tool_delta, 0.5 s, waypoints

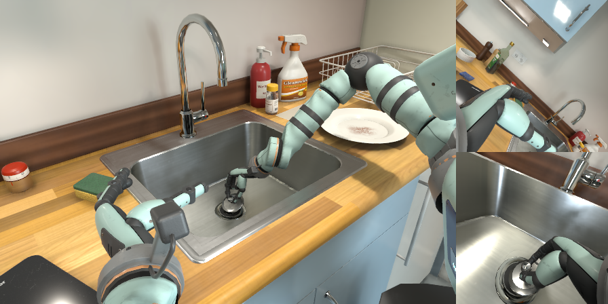R -5 589 787, -30 92 -26, -63 1 77, 7, tips 13 26 104, 13 54 105, 6 38 53. L -83 211 311, 36 2 93, 93 -7 -36, 81, tips 13 10 103, 18 -89 104, 3 -89 105. Camera 631, -1 49 87, 100 3 0

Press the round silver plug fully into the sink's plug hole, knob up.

R494499517500500500493t501511497i502489497m500500501 L500501500500500500500
